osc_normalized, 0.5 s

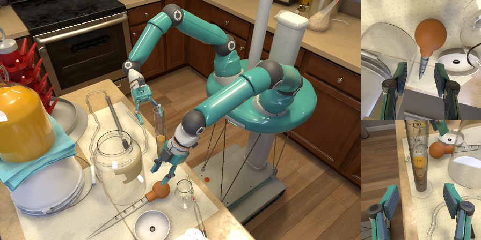R 613 0 148, 16 87 -47, 98 -19 0, 68. L 717 224 120, 46 -15 -88, -7 98 -21, 42. Camera 985 717 886, -42 -60 -68, -81 58 -1

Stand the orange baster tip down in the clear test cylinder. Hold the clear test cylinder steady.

[0.000, 0.000, 0.000, 0.000, 0.000, 0.000, -0.42, 0.061, 0.006, -0.097, 0.129, -0.044, -0.090, 0.13]
